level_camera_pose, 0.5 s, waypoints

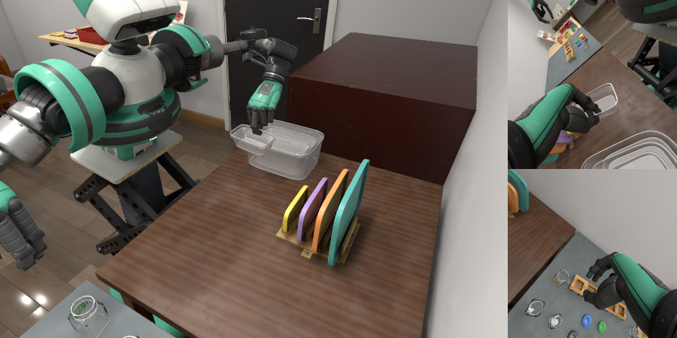R -293 311 266, 1 100 -1, 87 -1 -49, 24, tips 15 27 124, 24 66 125, 6 66 125, -10 40 66, -21 39 59. L 12 439 815, 0 100 -1, 51 0 86, 0, tips 15 -40 124, 25 -51 126, 6 -54 125, -10 -43 56, -22 -42 51. Base. Camera 1427, 0 58 81, 100 0 0
R427578316501600499587499451024t500500500i500500500m500500500r500500500l500500500 L503610454500600499551500586000t500500500i500500500m500500500r500500500l500500500 B500500500

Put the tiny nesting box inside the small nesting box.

Ri500499500 L527610487500600500548500588000t504479491i496512495m499510495l501500500
